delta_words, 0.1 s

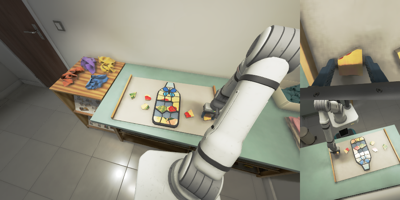R 396 708 410, 1 100 0, -97 1 26, 59. Base. Camera 739, 0 79 62, 100 0 0

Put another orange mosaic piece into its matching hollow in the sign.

R down 3 tipaway 0 B500500500
